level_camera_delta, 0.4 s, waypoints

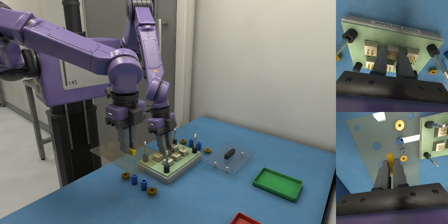R -104 304 548, 0 100 0, 65 0 76, 11. L -1 405 713, 15 98 -12, 64 0 77, 23. Base. Camera 457, 0 35 94, 100 -1 0

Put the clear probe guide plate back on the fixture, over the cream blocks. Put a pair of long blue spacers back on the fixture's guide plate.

R503499503500495500489 L500490501500500499515 B500500500
